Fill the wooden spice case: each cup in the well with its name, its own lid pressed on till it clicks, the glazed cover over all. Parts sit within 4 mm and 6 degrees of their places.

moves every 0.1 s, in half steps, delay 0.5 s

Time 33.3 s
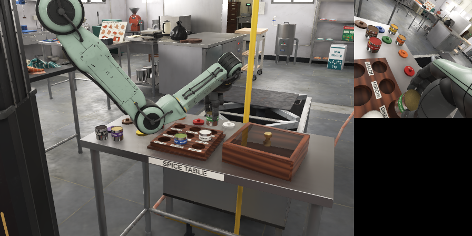C521 R536610552500600500485500599042t519525648i531585650m508586650r486552567e474589492

R500522500
R500520500
hold
hold
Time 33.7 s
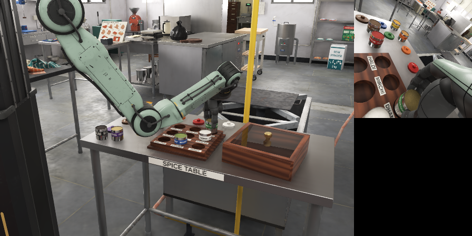C521 R535619552500600500485500599042t519525648i531585650m508586650r486552567e472591491

hold
Rt501515497i499492498m500493498
R500498500t500505499i500497499m500498499
R500496500t500499500i500501500m500501500
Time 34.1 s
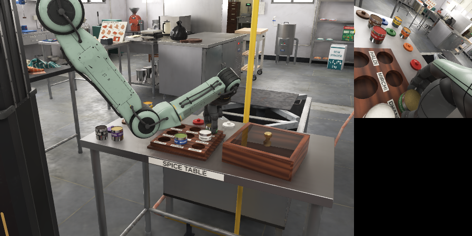C521 R536623552500600500485500599042t519525648i531585650m508586650r486552567e470592491

R500490500
R498464501i500501500m500501500
R494440509500502500500t500499500i500501500m500501500
R475446537500508500500t500498500i500503500m500503500
R453468567500514502500t500494500i500508500m500507500r500498504
R444486581500516502500t500491500i500510500m500510500r500497507
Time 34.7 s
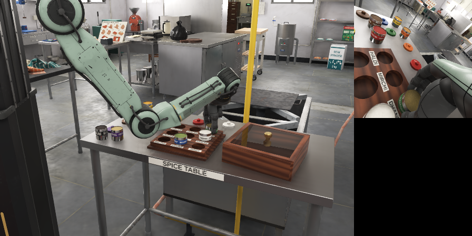C521 R535623552500600500485500599045t519523648i531586650m508587650r486552567e470592491

R441494583500516500500t500492500i500509500m500509500r500497508
R441498583500516500500r500499507
R443498583500516500500r500499505
R443498583502516500500r500500504
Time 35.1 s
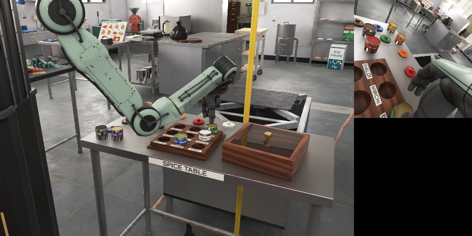C521 R532613557500600500489500599049t519521648i531589650m508589650r486552567e471591493

R441498583502516499500t501500500
R441500583500516498500
R441500583500516500500
R444498581502516500500
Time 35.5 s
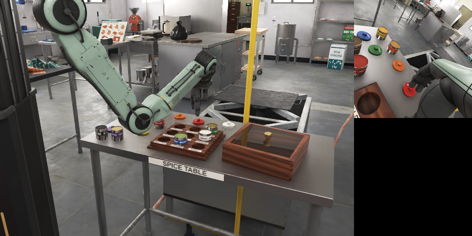C521 R519611576500600499502501600067t519513648i531599650m508599650r486549577e464593500

R444498581502516499500
R443498583502516499500
R443502583502516500500
R444510581502516500500
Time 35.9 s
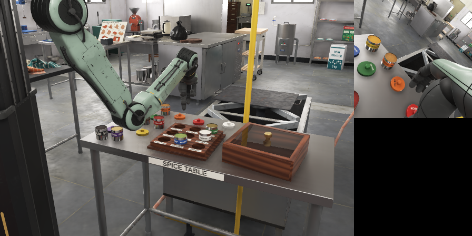C521 R505611597500600499516501599068t520512648i531599650m508600650r486549579e455593510

R447518576502514499500
R463530553500510498500
R481534526500506500500
R494524509502502500500
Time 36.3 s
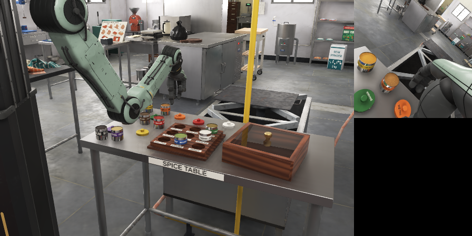C521 R493611616500600499528501596068t520512648i531599650m508600650r486549580e450590519

hold
hold
hold
R500524498t500502500i499498500m500498500
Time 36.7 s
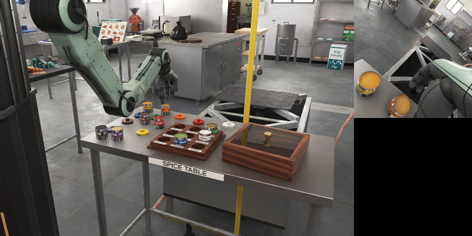C521 R485616628500600499536501593068t520512648i531599650m508600650r486549580e446588525

R500544498t500506500i499495500m500495500
R500540498t500509500i500491500m500491500
R500524500t500511500i500490500m500490500
R500512500t500511500i500489500m500489500
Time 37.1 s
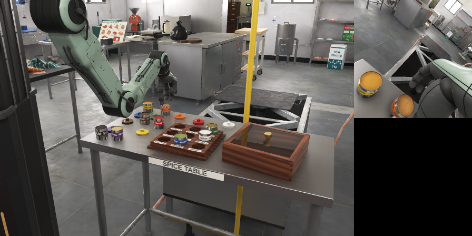C521 R484618629500600500536500593068t520512648i531599650m508600650r486549580e445588524

Rt500510500i500494500m500495500
Rt500498500i500499500m500499500
Rt500505499i500496499m500497499r500500499
Rt501512497i499492498m500493497r500500496
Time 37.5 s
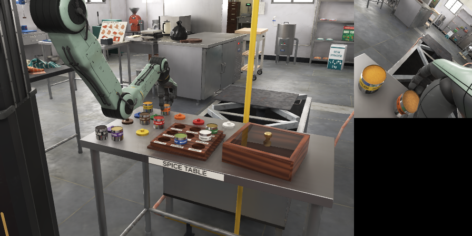C521 R485625628500600500536500593054t520519649i531592650m508593650r486549580e444590523

R500492498t501519496i499490498m500491497
R499462494r500500496
R502434484500502500500t502519496i499489498m500491498r500500497
R502428457500504500500r500500497
R503438429500504500500r500501497
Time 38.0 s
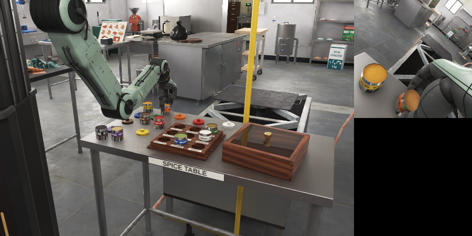C521 R485626628500600500536500593045t520523649i531587650m508587650r486549579e444590522

R503458408500504500500
R503474400498504501500r500501497
R504484396498506501500
R504490396498506501500r500501497
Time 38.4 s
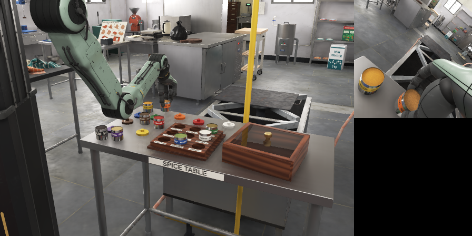C521 R485619627500600500537500593042t519525648i531586650m508586649r486549574e445590523

R503492394498506501500
R503490394
R503490394496504499500
R504490396496506499500
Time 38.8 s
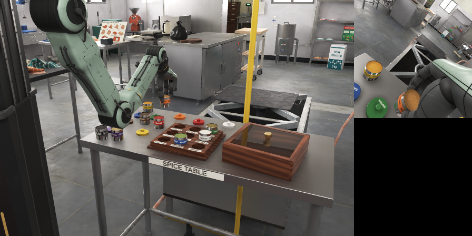C521 R485609608500600501540499592042t520525648i531586650m508586650r486550571e443596512

R504490396498506501500
R505490394498506501500
R503492394498506501500
R503494394498506501500
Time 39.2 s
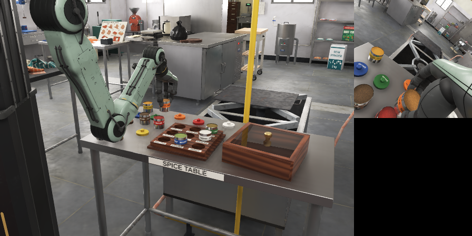C521 R485607585500600502543499590042t520525648i531586650m508586650r486551568e439602498

R504500396498506501500
R502510404
R502526431496504499500
R501534461
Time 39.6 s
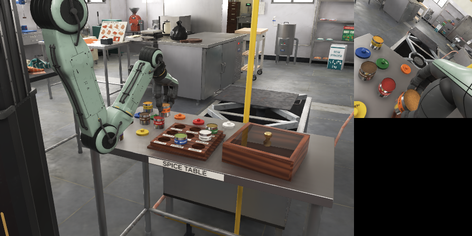C521 R486604562500600501547499588042t520525648i531586650m508586650r486551568e434606485

R500524484
R501508496
hold
hold
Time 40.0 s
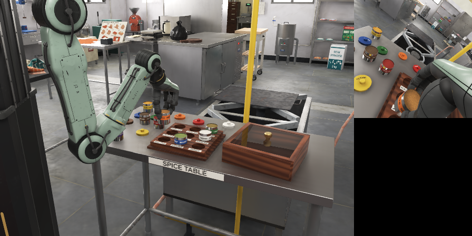C521 R486605540500600501551499586042t520525648i531586650m508586650r486551568e426607474

R500516498t503519496r500501499
R500534500
R500538500
R500536500
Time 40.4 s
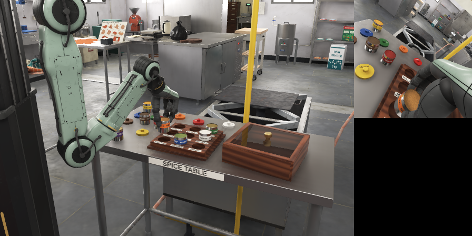C521 R486609535500600500552500585042t520525648i531586650m508586650r486551568e420608469

R500532500
R498528500
R498524500
R500520500
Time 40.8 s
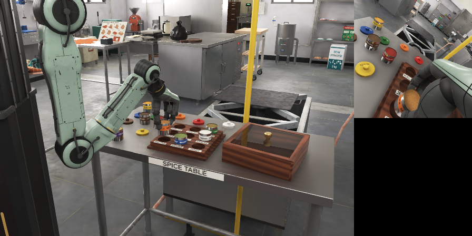C521 R486613535500600500552500585042t520525648i531586650m508586650r486552567e418608468

hold
R500502498
hold
R500500500
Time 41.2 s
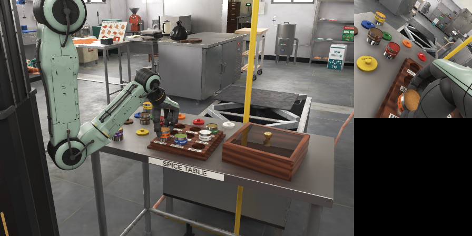C521 R486621535500600500552500585042t520525648i531586650m508586650r486552567e414607465

Rt501514497i499492498m499493498
Rt500505499i499497499m500498499
R500498500t500499500i500501500m500501500
R500496500
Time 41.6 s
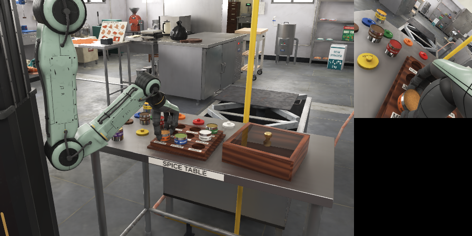C521 R486623534500600500552500585042t521525648i531586650m508586650r486552567e412607464

R500490500i500501500m500501500
R495462503t500499500i500501500m500501500
R487438509500502500500t500498500i500503500m500503500
R467450525500508500500t500493500i500507500m500508500r500499503
R450476537500512500500t500491500i500510500m500510500r500499506
R440492543500514502500t499492500i500509500m500509500r500499506
R437498538501512502500t499496500r500499507
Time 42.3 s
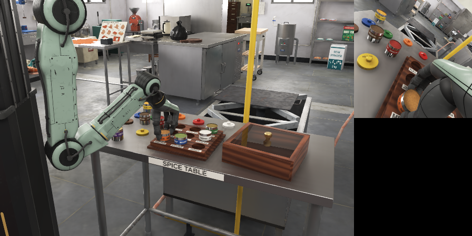C521 R486622535500600500552500585046t520522648i531587650m508587650r486552567e413607464

R437502532502512500500i499502500r500499506
R436502528500512500500r500498505
R433502523500512500500
R432504517502512500500
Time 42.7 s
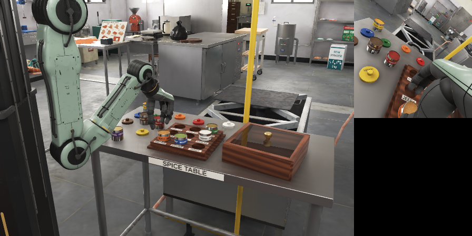C521 R480613540501600500557500582059t520517648i531594650m508595650r486551570e416607466

R431506514501512502500r500500501
R432506510500512502500
R431508504500512502500
R432510502500512502500
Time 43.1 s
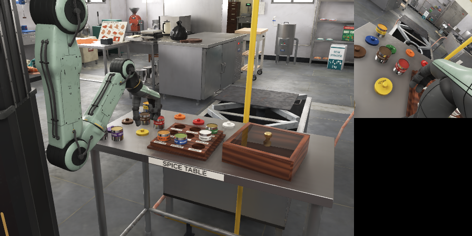C521 R466613548501600500565500576068t519513648i531599650m508600650r486549578e416607462

R438516502500510502500
R451522501500508502500
R471518499
R490506500500502502500
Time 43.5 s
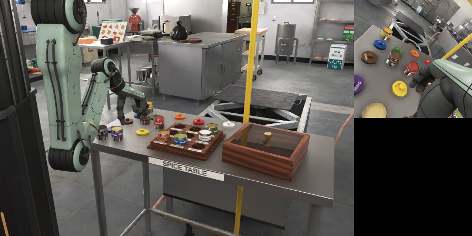C521 R449614551501600500573499568068t519512648i530599650m508600650r486548580e419607458

hold
R500500500
R500502500t500502500i500499500m500499500
R500518500t500505500i500496500m500495500
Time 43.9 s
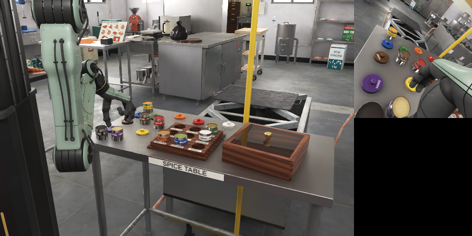C521 R437617552501600500578499563068t519512648i530599650m508600650r486548580e422607457

R500538498t500508500i500492500m500492500
R500540498t500510500i500490500m500490500
R500530500t500511500i500489500m500489500
R500516500t500510500i500490500m500494500
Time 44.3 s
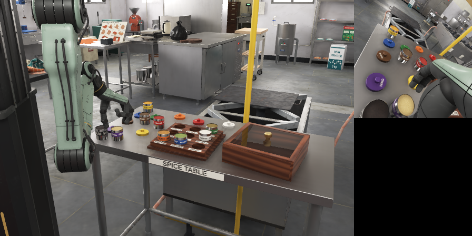C521 R436618552500600500578500562068t519513648i530599650m508600650r486548580e422607457

Rt500503500i500499500m500499500
Rt501503499i500498499m500498499r500500499
Rt501511498i499494499m500494498r500500496
R500500500t501517496i499490498m500491497
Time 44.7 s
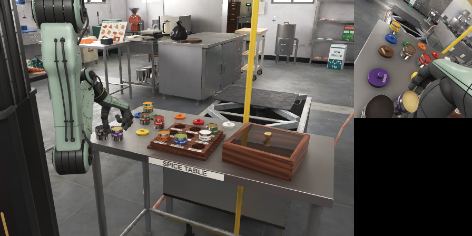C521 R436625551500600500578500562050t519522649i530590650m508590650r486548580e422606453

R500494500i499491498r500500496
R506468501t501519497i499489498m499490498r500500497
R514438501500502500500r500500497
R541428502500506500500t502519496r500501497
R572438501500510500500i499490498r500501497
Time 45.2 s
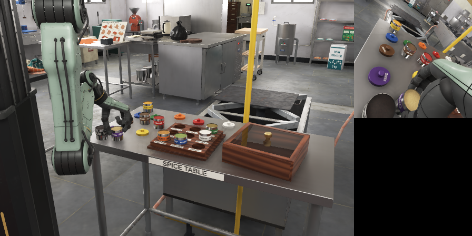C521 R436626551500600500578500562043t520525648i531587650m508587650r486549577e423606452

R591454499500512500500
R599468497498512500500m500491497r500501497
R602480496499514498500
R605484492500514498500
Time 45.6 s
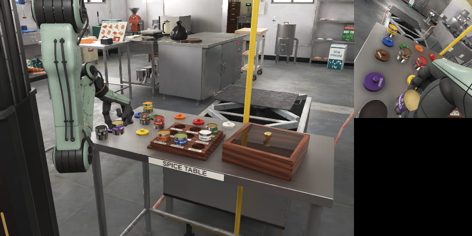C521 R440615551500600500579500561042t519525649i531586650m508586650r486549573e421607459

R606486486500514498500r500501498
R606486480499516498500
R603486473499516496500
R601484466501514496500
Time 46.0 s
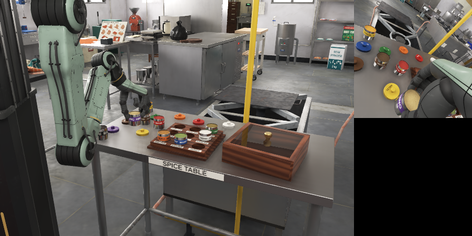C521 R458608551499600500584501554042t519525649i531586650m508586650r486550570e420608467

R597484457500514498500
R593486446499516498500
R587486438499516498500
R582488433499514498500
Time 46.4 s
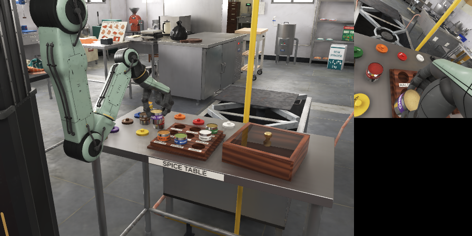C521 R481605547499600500589501545042t519525649i531586650m508586650r486551567e424607476

R577500428499514498500
R571516427499514498500
R548534444499510498500
R523546471500506498500
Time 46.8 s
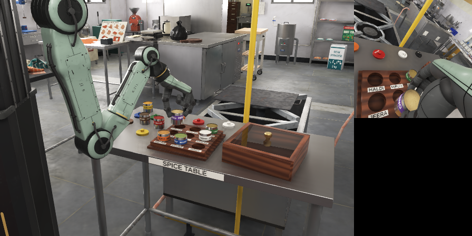C521 R502602536499600500594501535042t519525649i531586650m508586650r486551567e431606480

R506536491
R500516500
hold
hold
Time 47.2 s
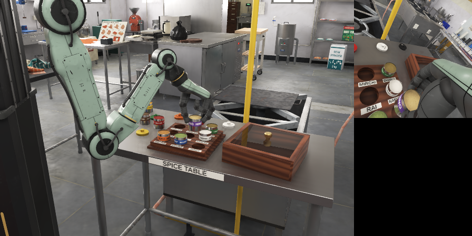C521 R518603521499600500597501525042t519525649i531586650m508586650r486551567e437606479

R500518498
R500534498
R500540500
R502536500
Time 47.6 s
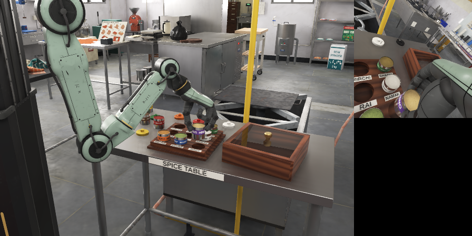C521 R519609519500600501597500524042t519525649i531586650m508586650r486551567e433607476

R500532500
R500526500
R498524500
R500520500
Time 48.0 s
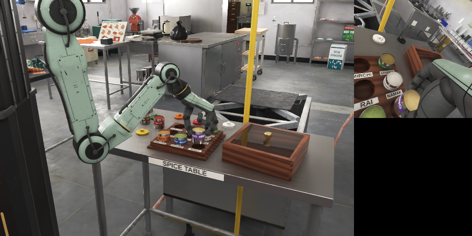C521 R520614518500600500597500524042t519525649i531586650m508586650r486551567e430607475

R500510500
hold
hold
Rt501514497i499492498m500493498
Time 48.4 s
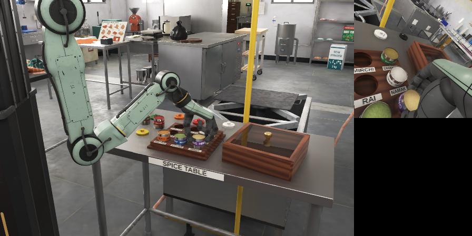C521 R520621518500600500597500524042t519525649i531586650m508586650r486551567e426607473

R500498500t500505499i500497499m500498499
Rt500499500i500501500m500501500
R500490500
R500462500i500501500m500501500
R493436504t501500500i500501500m500501500
R464438520500494500500t500498500i500503500m500503500
